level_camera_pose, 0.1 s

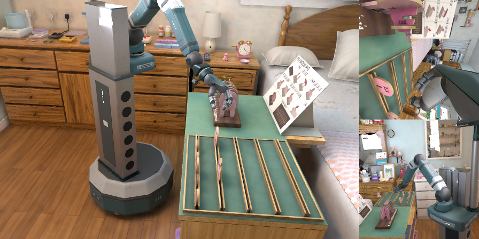R 182 530 1074, -5 63 -77, 100 1 -5, 24, tips 15 28 125, 21 66 125, 4 66 125. Base. Camera 706, 2 49 87, 100 -3 0
R546633519495563423600501495024t500500500i500500500m500500500 B500500500

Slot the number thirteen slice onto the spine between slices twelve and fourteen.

R545643518496563422600501495025t500499500i500501500m500501500
